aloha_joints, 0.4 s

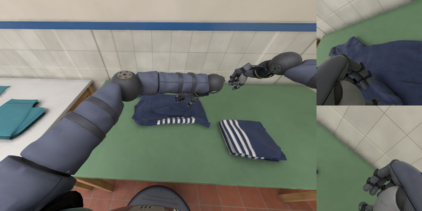R joints 114 58 -114 90 -98 46 -151, 654 -336 180, 14 2 -99, 98 14 14, 20, tips 15 29 124, 21 64 125, 4 64 125, -13 65 122, -28 67 109. L joints 94 -11 -98 65 63 -100 115, 577 -94 95, 1 0 -100, -76 -66 -1, 24, tips 15 -27 124, 21 -66 125, 4 -66 125, -13 -67 122, -27 -69 109. Torso joints 603. Head 7 46. Camera 130 9 516, 69 9 -72, 12 -99 0
[1.635, -0.194, -1.710, 1.132, 1.103, -1.750, 2.010, 0.25, 0.015, -0.027, 0.124, 0.021, -0.066, 0.125, 0.004, -0.066, 0.125, -0.013, -0.067, 0.122, -0.027, -0.069, 0.109, 1.995, 1.021, -1.998, 1.566, -1.706, 0.796, -2.635, 0.20, 0.015, 0.029, 0.124, 0.021, 0.064, 0.125, 0.004, 0.064, 0.125, -0.013, 0.065, 0.122, -0.028, 0.067, 0.109, 0.603, 0.122, 0.798]

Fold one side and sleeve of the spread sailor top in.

[1.632, 0.075, -1.653, 1.427, 0.984, -1.636, 1.783, 0.25, 0.015, -0.027, 0.124, 0.021, -0.066, 0.125, 0.004, -0.067, 0.125, -0.013, -0.067, 0.122, -0.027, -0.069, 0.109, 2.006, 1.018, -2.023, 1.568, -1.706, 0.779, -2.629, 0.21, 0.015, 0.029, 0.124, 0.021, 0.064, 0.125, 0.004, 0.064, 0.125, -0.013, 0.065, 0.122, -0.028, 0.067, 0.109, 0.608, 0.122, 0.797]
